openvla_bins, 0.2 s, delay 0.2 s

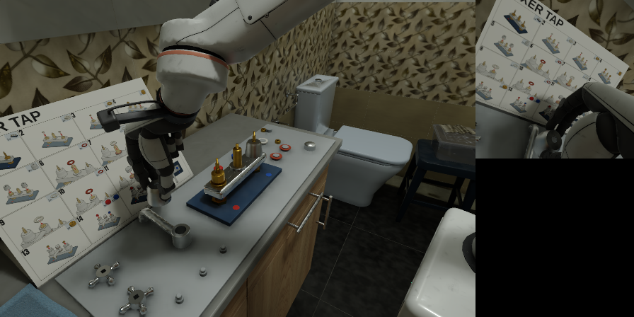R -160 54 547, -1 86 51, -66 -39 64, 33, tips 21 39 176, 34 93 178, 9 94 178, -14 59 80, -31 59 72. Base. Camera 453, -2 -86 -52

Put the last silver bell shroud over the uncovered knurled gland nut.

155 106 134 128 128 128 34 128 128 128 128 128 128 128 128 128 128 128 128 128 128 128 128 128 128
